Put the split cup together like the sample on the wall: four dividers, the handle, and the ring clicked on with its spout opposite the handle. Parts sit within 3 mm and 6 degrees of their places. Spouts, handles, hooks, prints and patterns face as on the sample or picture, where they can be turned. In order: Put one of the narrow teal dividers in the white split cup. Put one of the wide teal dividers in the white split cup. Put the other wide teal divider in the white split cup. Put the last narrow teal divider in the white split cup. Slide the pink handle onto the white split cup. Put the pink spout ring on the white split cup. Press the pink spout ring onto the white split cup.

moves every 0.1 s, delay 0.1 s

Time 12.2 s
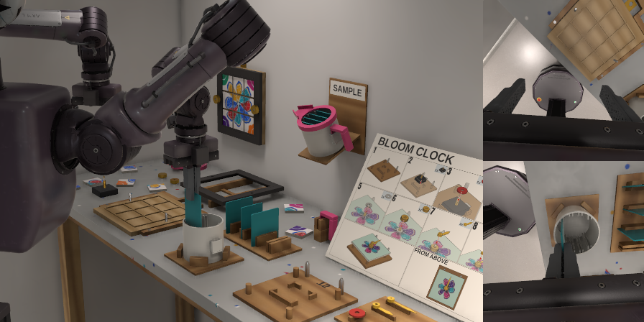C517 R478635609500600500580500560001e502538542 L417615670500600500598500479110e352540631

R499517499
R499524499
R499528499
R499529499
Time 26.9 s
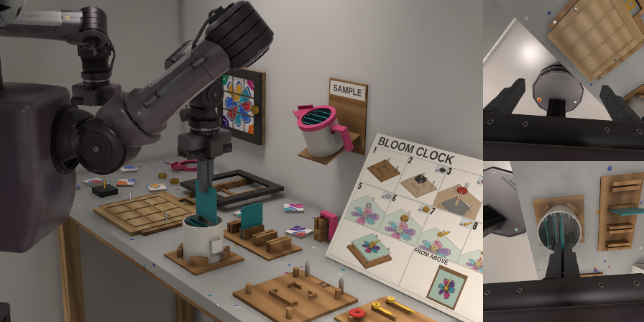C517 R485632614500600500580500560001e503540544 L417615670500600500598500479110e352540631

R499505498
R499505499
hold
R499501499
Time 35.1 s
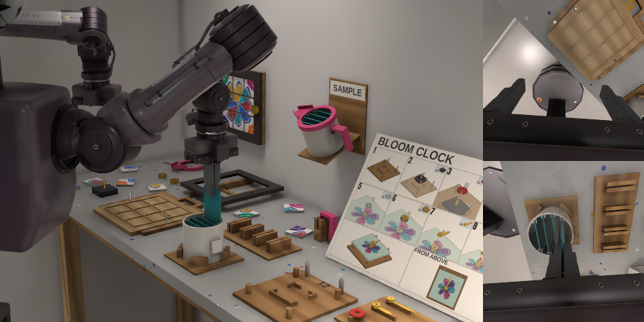C517 R488636616500600500580500560001e505541546 L417615670500600500598500479110e352540631

R499524499499500500500
R499529499
R499529499
R499526498
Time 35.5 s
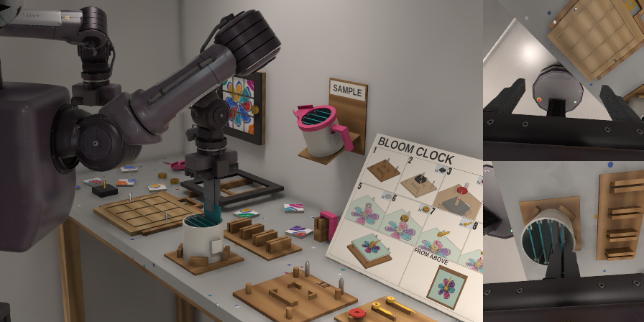C517 R488647616500600499580500560001e507544551 L417616670500600500598500479110e352540631

R499520498
R499513499500500500510
R499507499500500500507
hold
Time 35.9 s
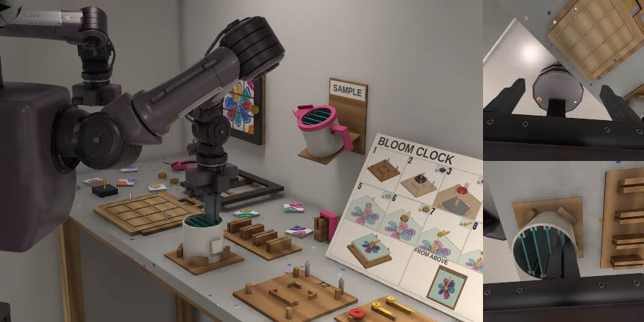C517 R488653616500600499580500560001e509547554 L417615670500600500598500478110e352540631

hold
hold
hold
R499496499
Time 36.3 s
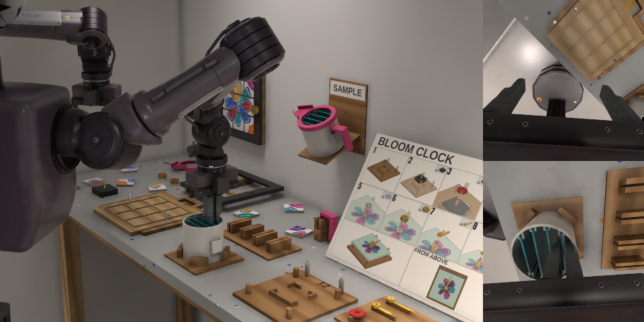C517 R488653616500600499580501560006e509547554 L417616670500600500598500479110e352540631

R499485499
R500474499
R504473500
R512478501501500500530e495493491
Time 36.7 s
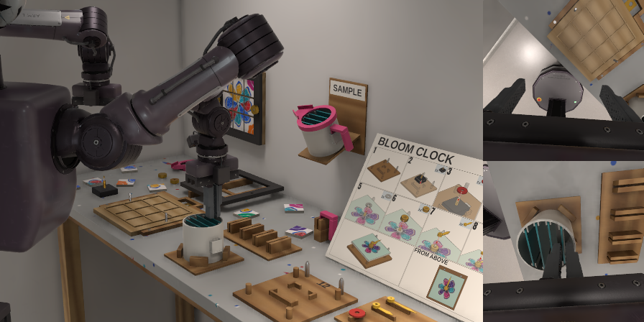C517 R489645616500600500580500560006e507544550 L417615670500600500598500478110e352540631

R530486501502500501500e498499486
R546491499502500502500e501504484
R556494500503500502500e503505489
R561495503503500502500
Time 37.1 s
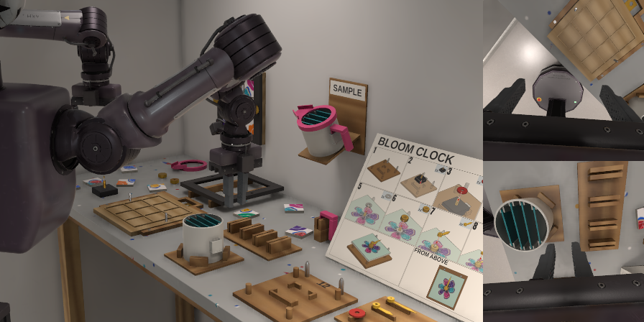C517 R508640617497600503580500560036e507545543 L417615670500600500598500479110e352540631

R561499507503500502500
R560502511503499502500
R559506516504499502500
R557509521504500502500
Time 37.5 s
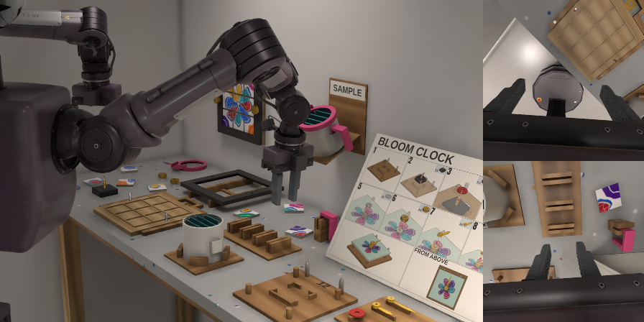C517 R535641622493599508580501561036e509548549 L417615670500600500598500479110e351540631

R552513525504500501500
R545515527504500501500
R531513522503500501500
R517508514
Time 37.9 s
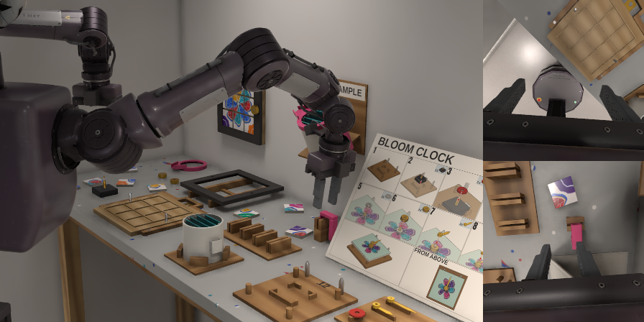C517 R555647632490599513579500561036e511554566 L417616670500600500598500478110e351540631

R506503507501500500500
hold
hold
hold
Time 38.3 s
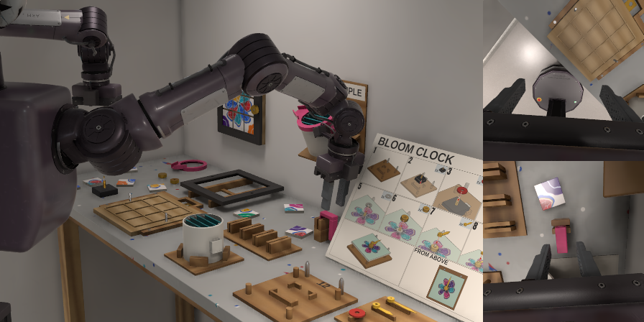C517 R557648634490599513579500561036e511555569 L417615670500600500598500478110e351540631

R496507500501500500500
R494516500
R495518499
R498515499500500500464
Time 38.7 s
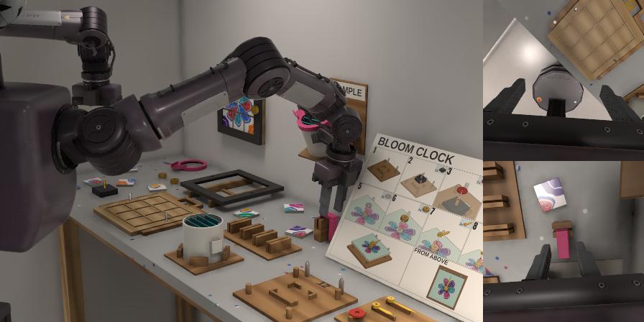C517 R556654634489598514579500561036e512558569 L417615670500600500598500479110e351540631

R499509499
hold
hold
hold
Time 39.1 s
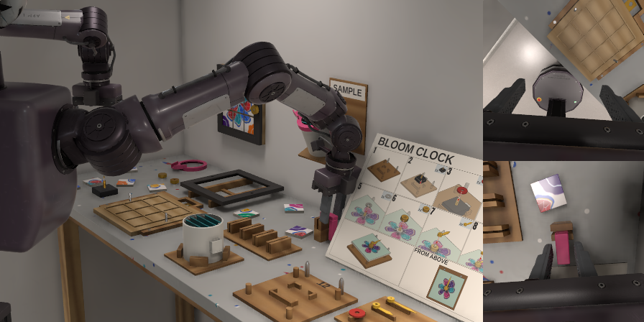C517 R556657634489598514579500561018e512559569 L417615670500600500598500478110e351540631

hold
R498497499
R498492499
R498485499
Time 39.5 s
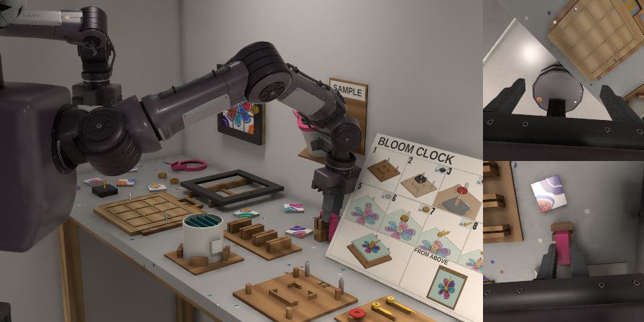C517 R556655634489598514579500561017e512559569 L417615670500600500598500479110e351540631

R499480499
R497479498
R489482493
R479485486
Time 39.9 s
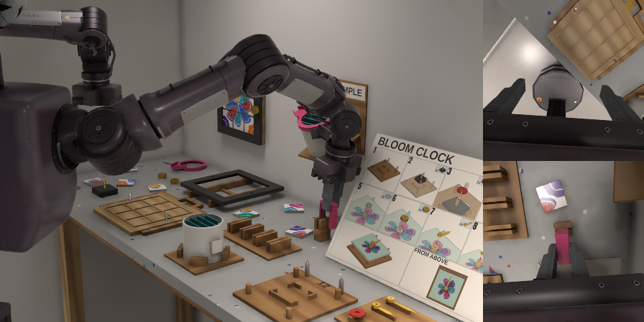C517 R554648634489598514579500561017e511554566 L417616670500600500598500479110e351540631

R464491475
R452496468499500499500e502495453
R447498465e500498453
R447498465e497500457
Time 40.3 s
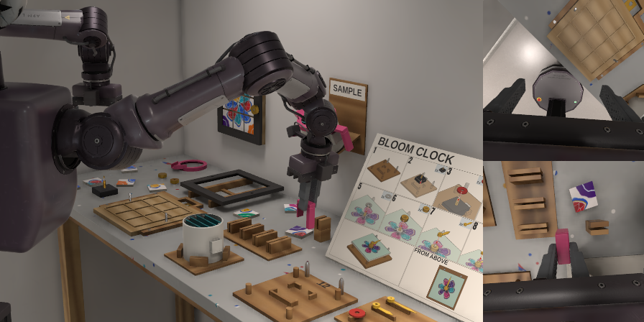C517 R536645622491599514579499561017e512552545 L417615669500600500598500478110e351540631

R447499465499501500500e494500460
R446500465498501500500e490496464
R449500467e488493470
R452501470e488493475
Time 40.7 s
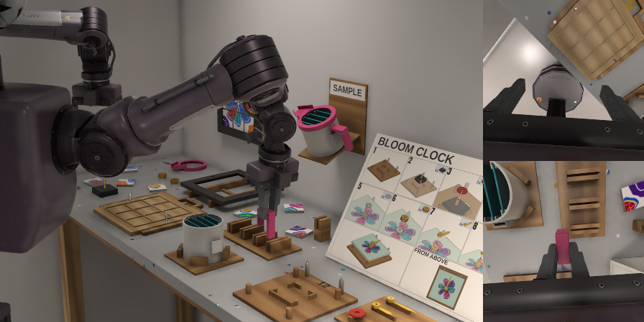C517 R513646608491599513580499560017e507551528 L417615670500600500598500479110e352540631

R457501474
R463502479499501500500
R471502485
R479502490
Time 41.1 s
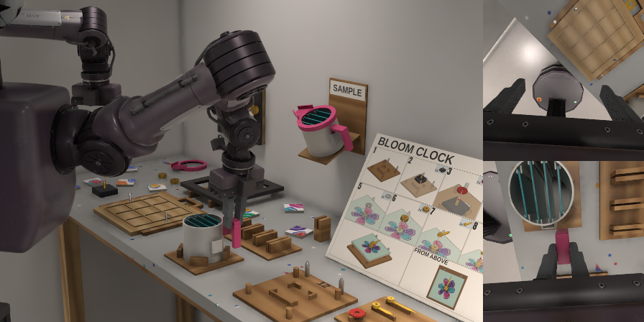C517 R497647599492599512580499559017e503549521 L417615670500600500598500479110e352540631

R488501495
R495500498
hold
hold
hold
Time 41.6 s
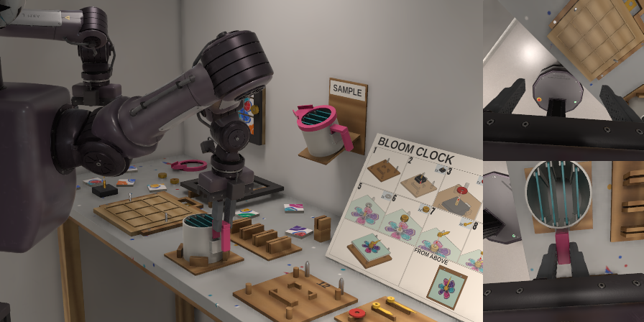C517 R494647598491599512580500559017e502549520 L417616670500600500598500479110e352540631

R498501500501499500500
R498503500
R498505500
R499505500
R499505499
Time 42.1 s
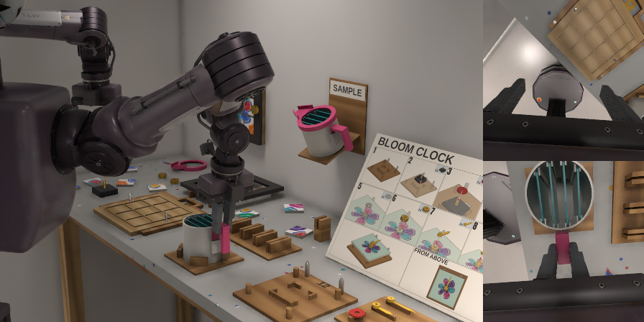C517 R494649598491599512580500560017e503550521 L417615670500600500598500479110e352540631

R499505499
R499505499
R499506499
R499507499
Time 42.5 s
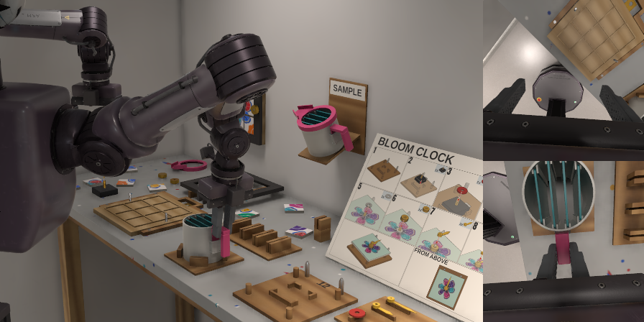C517 R494651598491599513580499560017e504550521 L417615670500600500598500478110e352540631

R499507499
R499507499
R499507499
R499507499
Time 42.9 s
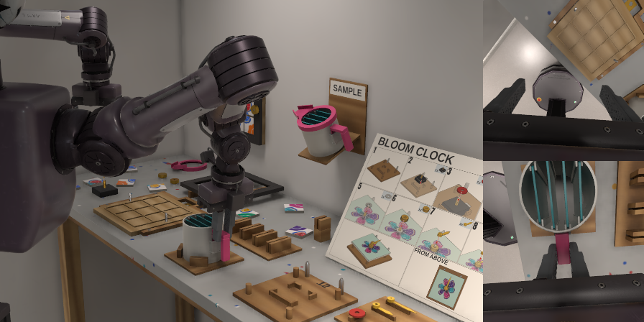C517 R494654598491599513580500560017e505551522 L417616670500600500598500478110e352540631

R499506499
R499504499
hold
hold
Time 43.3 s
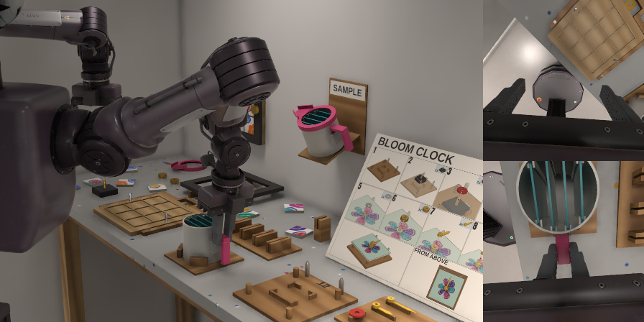C517 R494655598491599513580500560017e505552522 L417615670500600500598500479110e352540631

hold
R499499500500500500500
hold
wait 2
R499499499500500500511
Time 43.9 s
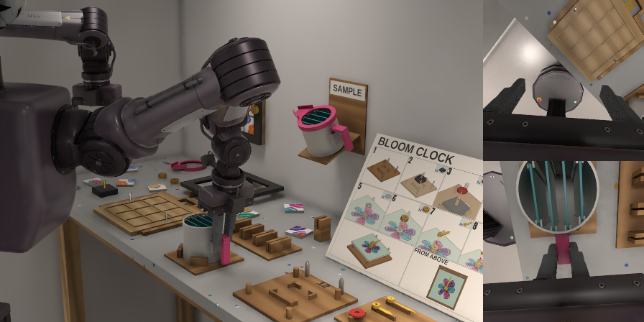C517 R494655598490599513580500560017e505552522 L417615670500600500598500479110e352540631

hold
hold
hold
hold
hold
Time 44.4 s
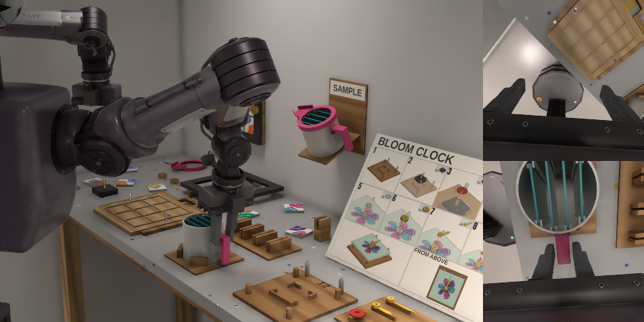C517 R494655598490599513580500560028e505552522 L417615670500600500598500479110e352540631

hold
R499493498500500499500
R498483498
R500474499500501499500
R503470499499500499500
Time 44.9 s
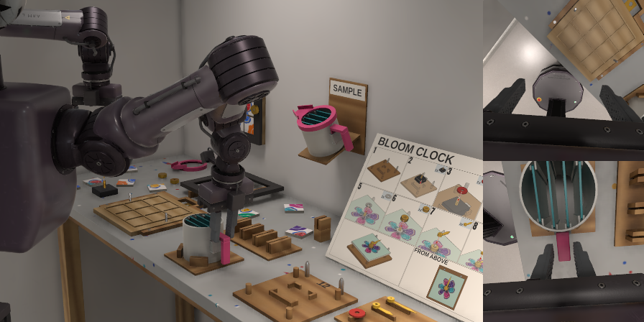C517 R494650598491599513580499560028e503549520 L417615670500600500598500478110e352540631

R510468498496500498500
R518467498494500496500
R521466499494500495500
R521466499494500496500
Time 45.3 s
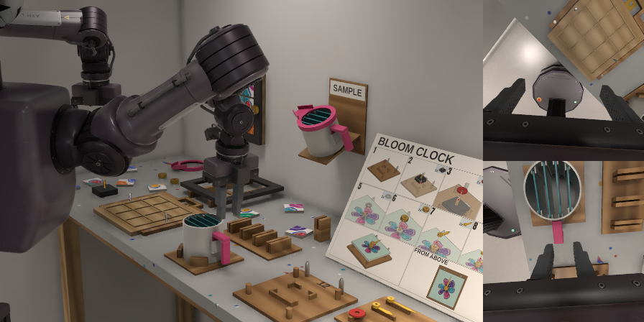C517 R500636598496600507580499560028e499544521 L417615670500600500598500479110e352540631

R516473498495500497500
R510483498497500498500
R504491498
R501496499499500499500
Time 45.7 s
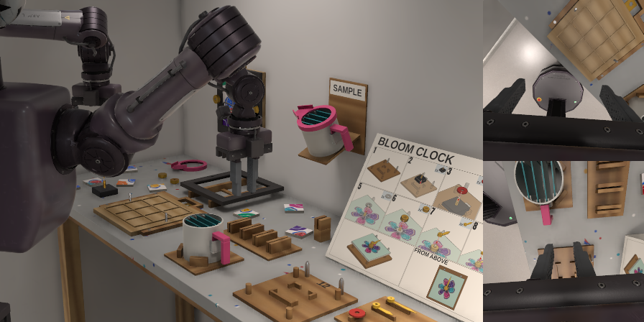C517 R507626597499600501580500560028e497539523 L417616670500600500598500479110e352540631

hold
hold
hold
B503501496
